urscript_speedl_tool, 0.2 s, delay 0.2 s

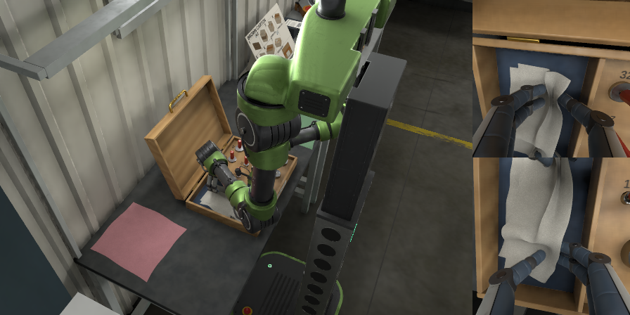R 48 1312 1023, -21 98 -3, 27 9 96, 16, tips 0 -17 145, 12 17 147, -12 16 147. L -81 1312 1085, -5 99 -11, 44 12 89, 17, tips 0 18 145, 12 -16 146, -12 -16 146. Base. Camera 1357, 0 73 69, 100 0 0

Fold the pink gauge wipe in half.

speedl(in_tool([0.000, 0.020, -0.027, 0.00, 0.00, 0.00]), a=5) # right
rq_move(223) # right
set_thumb([0.000, 0.000, 0.000]) # right
set_index([0.000, 0.000, 0.000]) # right
set_middle([0.000, 0.000, 0.000]) # right
speedl(in_tool([-0.001, 0.020, -0.028, 0.00, 0.00, 0.00]), a=5) # left
rq_move(222) # left
set_thumb([0.000, 0.000, 0.000]) # left
set_index([0.000, 0.000, 0.000]) # left
set_middle([0.000, 0.000, 0.000]) # left
set_base([0.000, 0.000, 0.00])
